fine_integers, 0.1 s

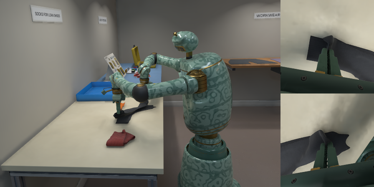R 432 -137 62, -1 0 -100, -84 -55 0, 4. L 578 127 60, 0 1 -100, 3 -100 -1, 3. Base. Camera 290 1495 566, 10 -96 -27, -99 -10 -4
43151,-13733,6242,27621,-14924,-97,383,57796,12709,6048,-31330,-528,-53,319,0,0,0

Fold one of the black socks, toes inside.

41231,-12692,4089,27641,-14928,-123,636,55881,13753,3885,-31322,-536,32,50,-2,-15,-1
